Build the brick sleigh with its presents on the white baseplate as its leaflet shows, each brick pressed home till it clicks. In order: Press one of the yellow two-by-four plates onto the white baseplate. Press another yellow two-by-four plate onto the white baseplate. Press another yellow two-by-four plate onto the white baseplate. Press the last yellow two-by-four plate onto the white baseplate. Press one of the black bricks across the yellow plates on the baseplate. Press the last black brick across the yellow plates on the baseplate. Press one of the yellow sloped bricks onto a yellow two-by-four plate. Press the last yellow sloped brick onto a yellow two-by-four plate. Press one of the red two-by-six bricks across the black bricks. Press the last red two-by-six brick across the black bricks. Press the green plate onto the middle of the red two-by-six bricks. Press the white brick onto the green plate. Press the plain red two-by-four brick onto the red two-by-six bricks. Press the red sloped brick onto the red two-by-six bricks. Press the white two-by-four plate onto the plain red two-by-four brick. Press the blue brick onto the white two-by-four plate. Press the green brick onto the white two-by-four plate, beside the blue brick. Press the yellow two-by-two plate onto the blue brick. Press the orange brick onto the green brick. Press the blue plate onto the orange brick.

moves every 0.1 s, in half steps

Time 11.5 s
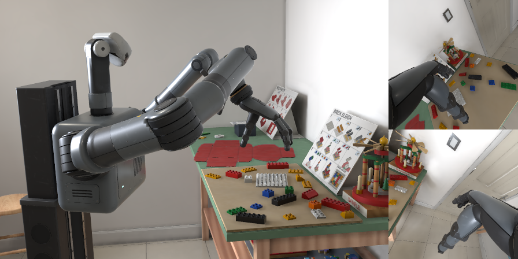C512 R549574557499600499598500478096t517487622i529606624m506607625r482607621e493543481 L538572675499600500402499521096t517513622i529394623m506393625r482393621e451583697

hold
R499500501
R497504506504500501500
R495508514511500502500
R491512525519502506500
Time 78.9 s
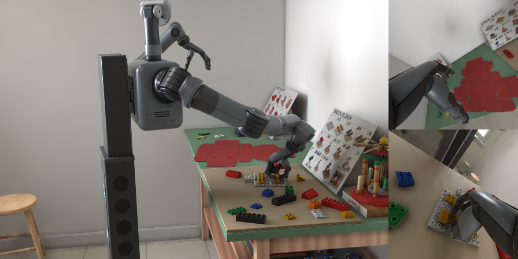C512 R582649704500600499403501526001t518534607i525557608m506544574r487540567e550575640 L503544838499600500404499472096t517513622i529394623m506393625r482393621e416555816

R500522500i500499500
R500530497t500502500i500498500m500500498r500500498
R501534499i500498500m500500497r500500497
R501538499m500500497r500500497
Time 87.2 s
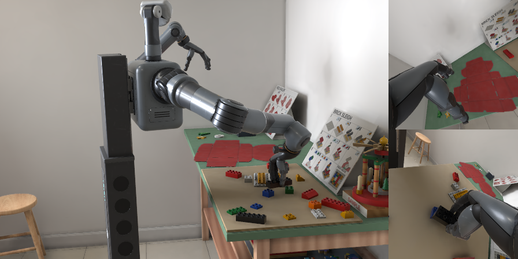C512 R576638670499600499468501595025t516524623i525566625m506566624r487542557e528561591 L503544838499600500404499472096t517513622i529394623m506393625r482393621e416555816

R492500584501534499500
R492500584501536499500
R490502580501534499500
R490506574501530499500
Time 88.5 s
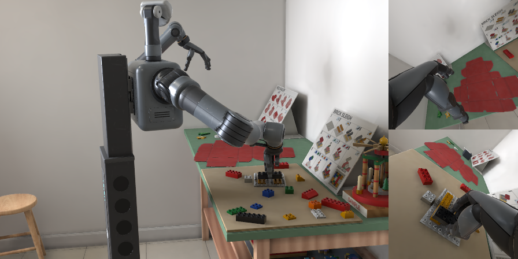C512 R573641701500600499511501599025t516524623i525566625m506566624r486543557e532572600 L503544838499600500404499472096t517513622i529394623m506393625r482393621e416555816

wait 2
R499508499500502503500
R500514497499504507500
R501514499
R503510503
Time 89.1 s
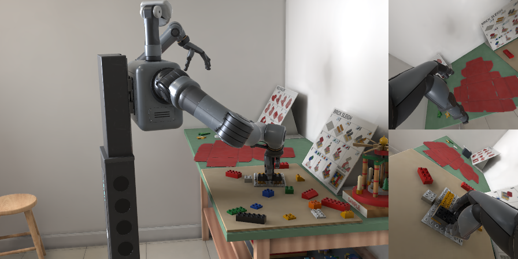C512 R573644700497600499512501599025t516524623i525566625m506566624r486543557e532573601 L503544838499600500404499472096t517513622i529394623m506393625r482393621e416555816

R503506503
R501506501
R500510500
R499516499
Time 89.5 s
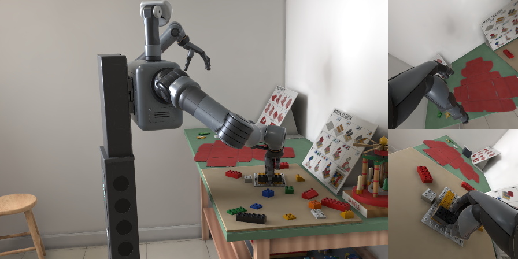C512 R573645701498600499512501599025t516524623i525566625m506566624r486543557e532574602 L503544838499600500404499472096t517513622i529394623m506393625r482393621e416555816

R499524499
R499530499
R499532499
R500536497
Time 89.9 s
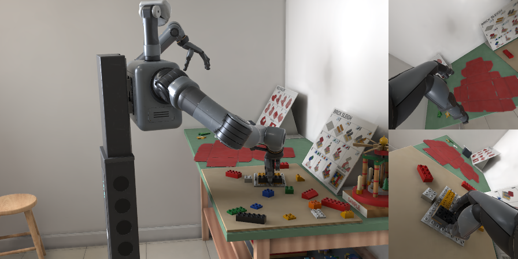C512 R573646701499600500512500599025t516524623i525565624m506565623r486543557e532575602 L503543837500600500404500472096t517513622i529394623m506393625r482393621e416555816

hold
hold
hold
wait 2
R498524496t502522494i499489497m500491497
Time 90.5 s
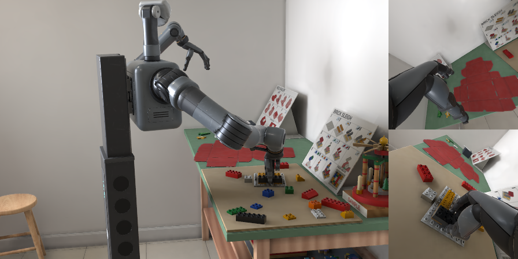C512 R573646701499600500512501599025t516523623i525564624m506565623r486543557e532575602 L502543837500600500404500472096t517513622i529394623m506393625r482393621e416555816

R498514496t500501500i500499500m500499500
R498506496t500499500i500501500m500501500
R498500496t500499500i500502500m500502500
Rt500499500i500502500m500502500 L501498499
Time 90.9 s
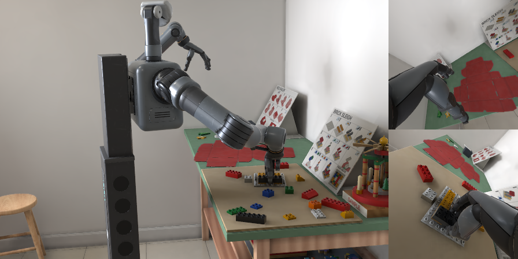C512 R573646701497600499512502599030t516520623i525566624m506567623r486543557e532575602 L503544838499600500404499472096t517513622i529394623m506393625r482393621e416555816

R498500496t500498500i500502500m500502500 L500498497
Rt501494500i501510500m500509501r500499504
Rt501495500m500509501r500499505
Rt501498500r500499505
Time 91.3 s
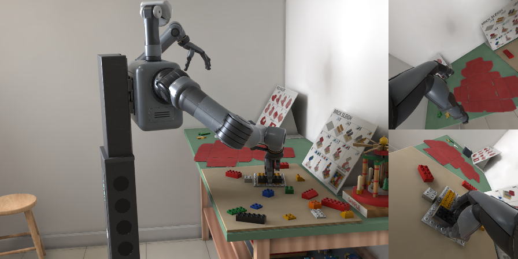C512 R573646701497600499512501599042t517516623i526575625m506575624r487542560e532574601 L504543838499600500404499472096t517513622i529394623m506393625r482393621e416555816

Rr500499505
Rr500499504
R500500503r500499504e483528504 L497500500
Re465556509
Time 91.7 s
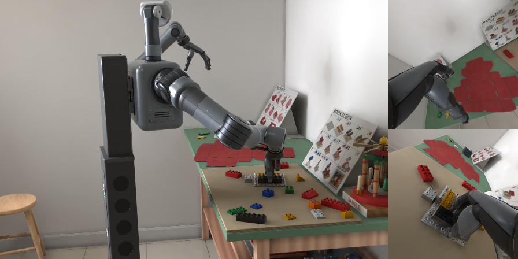C512 R573646701497600499512501599044t517516623i526577625m506577624r487541566e531577602 L503543838499600500404499472096t517513622i529394623m506393625r482393621e416555816

R499500499e455566514
R500500497e454566521
Re453568528
R501502499e451566537
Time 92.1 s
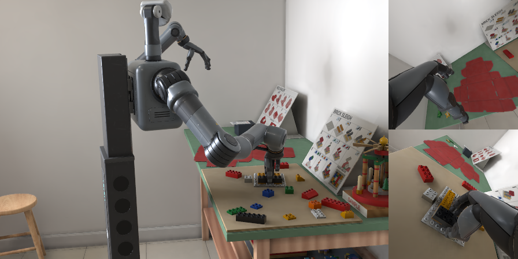C512 R573646701497600499512501599044t517516623i526577625m506577624r487540567e521591606 L503544838499600500404499472096t517513622i529394623m506393625r482393621e416555816

Re450564544
R501500499e450560549
R500502497e451556558
Re459544552 L500500500
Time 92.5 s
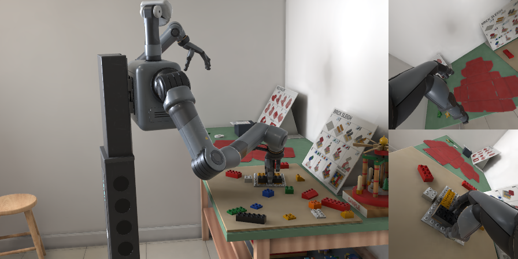C512 R573646701497600500512501599044t517516623i526577625m506577624r487540567e510604617 L503543838499600500404499472096t517513622i529394623m506393625r482393621e416555816

hold
R500500500
hold
R500500500500502500500
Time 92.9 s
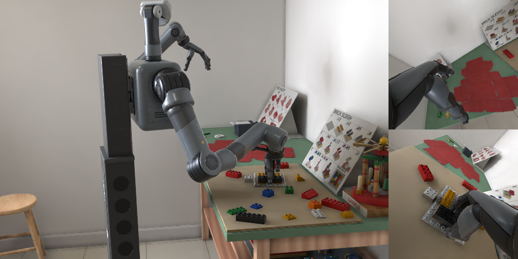C512 R573646701497600499512501599044t517516623i526577625m506577624r487540567e507607620 L503544838499600500404499472096t517513622i529394623m506393625r482393621e416555816

hold
R499494501
R499484501
R500470497
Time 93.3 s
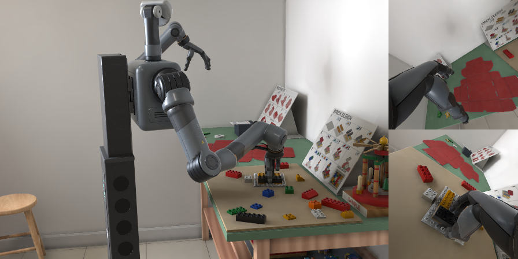C512 R573644701498600499513501599044t517516623i526577625m506577624r487540567e507607620 L503544838499600500404499472096t517513622i529394623m506393625r482393621e416555816

R498458493
R493460475t500499500i500501500m500501500e492496488
R483476450500504500500
R475490426500506500500
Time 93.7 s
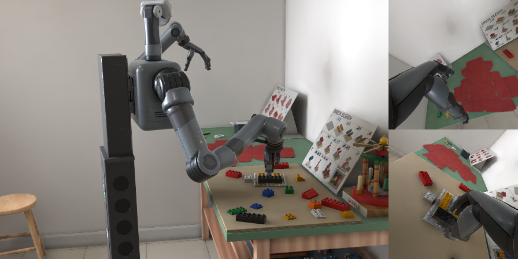C512 R571637695498600499514501599045t517516623i526578624m506578624r487540567e505606616 L503544838499600500404499472096t517513622i529394623m506393625r482393621e416555816

R471496410500506500500
R469500403500506500500
R468502401499506499500
R469500403497508500500
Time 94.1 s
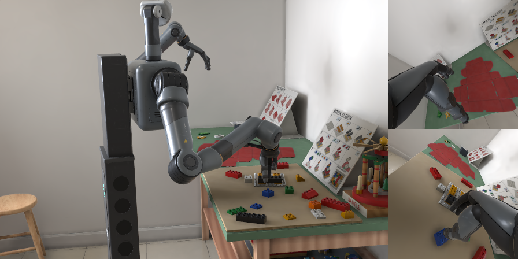C512 R565636674499600500519501598046t517515623i526578624m506578624r487540567e490602604 L503544838499600500404499472096t517513622i529394623m506393625r482393621e416555816

R468500404499508501500e429478466
R468502404500506500500e428478473
R468502401500506500500e429474477
R469500403499506499500
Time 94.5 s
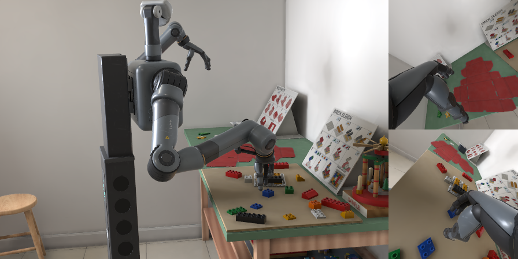C512 R558636653499600500524500597046t517515623i526578624m506578624r487540567e474597597 L503544838499600500404499472096t517513622i529394623m506393625r482393621e416555816

R469500403497508500500
R468500404499508501500
R468500404500506500500
R469502405500506500500
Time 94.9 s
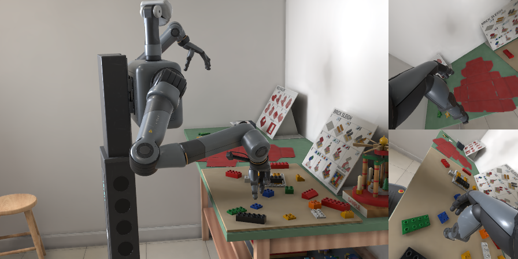C512 R551636632500600500529500596046t517515623i526578624m506578624r487540567e460591595 L503544838499600500404499472096t517513622i529394623m506393625r482393621e416555816

R471504410499506501500
R474510421499506501500
R481522437
R486526455499504499500
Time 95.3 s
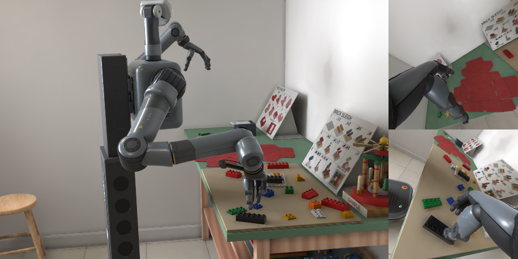C512 R546639614499600500533500594046t517515623i526578624m506578624r487540567e454587595 L503544838499600500404499472096t517513622i529394623m506393625r482393621e416555816

R491524471
R495516485
R497508495
hold
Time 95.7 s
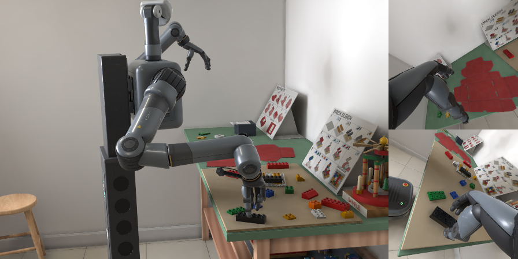C512 R545642610500600499535500594046t517515623i526578624m506578624r487540567e452587595 L503544838499600500404499472096t517513622i529394623m506393625r482393621e416555816

R500500500
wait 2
R500504506501502501500
R499512510
R499520507
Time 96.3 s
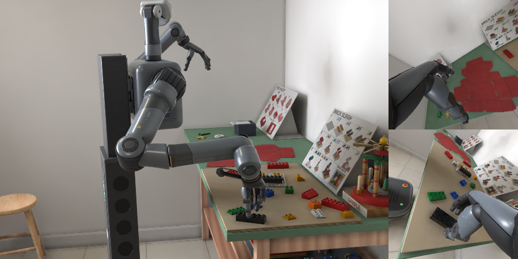C512 R544643611499600500535500594046t517515623i526578624m506578624r487540567e452588596 L503544838499600500404499472096t517513622i529394623m506393625r482393621e416555816

R497524503t500503500i500498500m500497500
R499522501t500505500i500495500m500495500
R500516500t500505500
Rt500504500i500495500m500495500
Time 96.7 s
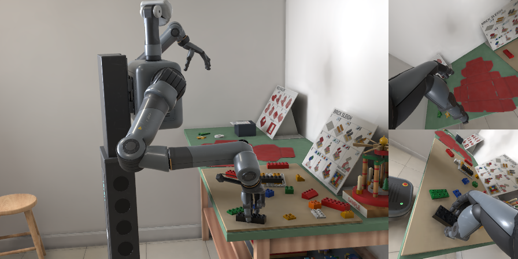C512 R544648612499600500535500594038t517519623i526574624m506574624r487540567e452589596 L503544838499600500404499472096t517513622i529394623m506393625r482393621e416555816

Rt500504500i500496500m500495500
Ri500496500m500495500
Rt500503500i500496500m500495500
Rt500504500i500496500m500495500
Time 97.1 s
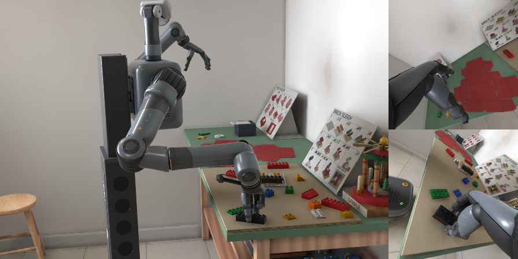C512 R544648612499600500535500594030t517522623i526569625m506568625r487540567e452589597 L503544838499600500404499472096t517513622i529394623m506393625r482393621e416555816

Rt500499500i500496500m500501500
Rt500507499m500497499
Rt502524493i499490497m500489495r500500497
Rt504538485i499483494m500482492
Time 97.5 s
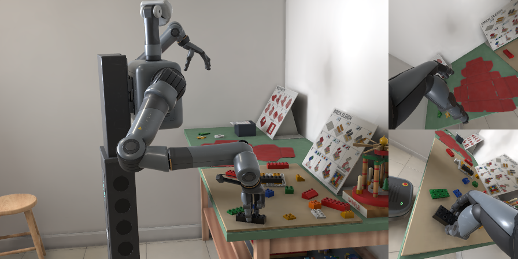C512 R544648612499600500535500594027t517524623i525567625m506567624r487540566e452589597 L503544838499600500404499472096t517513622i529394623m506393625r482393621e416555816

R500494500t505540483i498480493m500480491r500500497
R500484500t505540483i498479492m500479491r500500497
R502470504r500500497
R505460515r500500497
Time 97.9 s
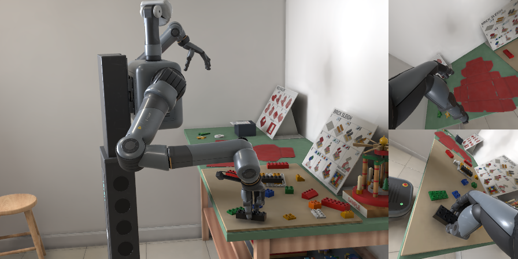C512 R544645612499600500535500594025t516525623i525567624m506567624r487540562e452588596 L503544838499600500404499472096t517513622i529394623m506393625r482393621e416555816

R514456545500498500500r500500497
R521458573500494500500
R527470589500492500500i498480493r500501497e534518498
R531484600501492501500
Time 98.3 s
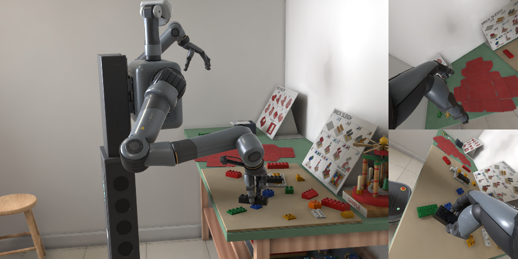C512 R548636626499600500532501595025t516525623i525566624m506567624r487541558e456589595 L503544838499600500404499472096t517513622i529394623m506393625r482393621e416555816

R531494603501492501500
R531498603500492500500r500501499
R531498603501494499500
R531498603501494499500e565530518
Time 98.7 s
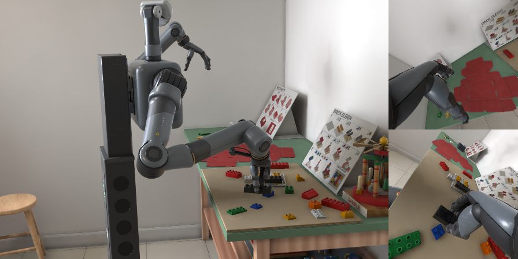C512 R555635648499600500527501596025t516525623i525566624m506567624r487542557e469594596 L503544838499600500404499472096t517513622i529394623m506393625r482393621e416555816

R531500603501492499500e571532526
R533500604501492499500e575530530
R531500603500492500500e577528534
R530498602500492500500e576526541
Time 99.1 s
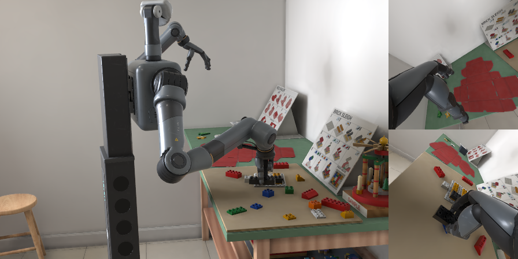C512 R562635671499600499521501598025t516525623i525566624m506567624r487542557e486601602 L503544838499600500404499472096t517513622i529394623m506393625r482393621e416555816

R531498603501492499500e575526548
R531500603501492499500e572522554
R531500603501494499500
R530498602501494499500
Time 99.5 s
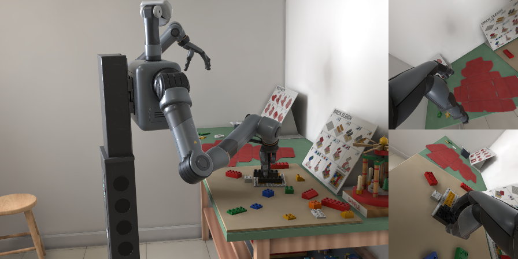C512 R568635694499600499515501599025t516525623i525566624m506567624r487542557e502606614 L503544838499600500404499472096t517513622i529394623m506393625r482393621e416555816

R526500593500492500500t507540483r500501500
R524502581500494500500
R519514566501496499500
R514526547503496500500
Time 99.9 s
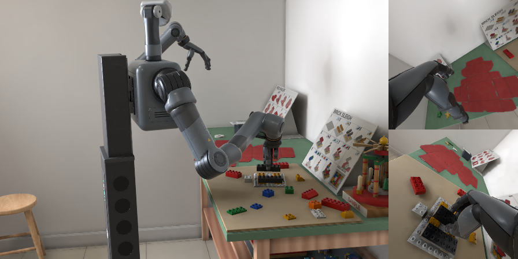C512 R573637712499600498510502599025t517525623i525567624m506566624r486543557e514606626 L503544838499600500404499472096t517513622i529394623m506393625r482393621e416555816

R509526526
R503522511
hold
R500504500
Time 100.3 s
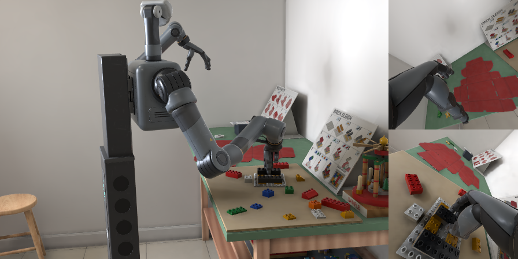C512 R575642716499600499509501600025t517525623i525567624m506566624r486543557e515607629 L503544838499600500404499472096t517513622i529394623m506393625r482393621e416555816

hold
hold
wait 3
R500504500499498499500
R499508501
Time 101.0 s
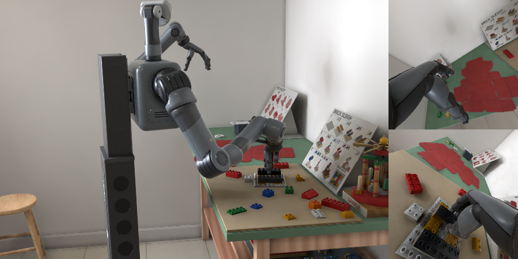C512 R575642716499600499508501600025t517525623i525567624m506566624r486543557e515607629 L503544838499600500404499472096t517513622i529394623m506393625r482393621e416555816

R500508503
R501508501
R501508501
R501508501
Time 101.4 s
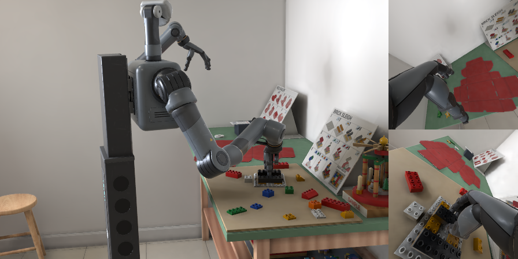C512 R575644717500600498508502600025t517525623i525567624m506566624r486543557e515607630 L503544838499600500404499472096t517513622i529394623m506393625r482393621e416555816

R500510500
R499516499
R499524499
R499530499
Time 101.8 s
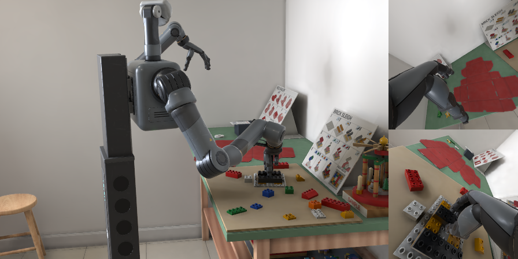C512 R575645717500600499508501600025t517525623i525566624m506566624r486543557e515607630 L503543838499600500404499472096t517513622i529394623m506393625r482393621e416555816

R499530499
R500534497t504540482
R500534497
R500534497
R500534497
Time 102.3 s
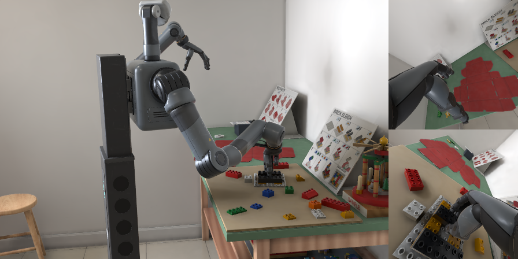C512 R575646717501600499508501600025t517524623i525566624m506565623r486543557e515607630 L502543837500600500404500472096t517513622i529394623m506393625r482393621e416555816

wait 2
R500522497t502522494i499490497m500490496
R500512497t501500500i500499500m500499500
R500506497t500499500i500501500m500501500e495504503
R500500497t500499500i500502500m500501500
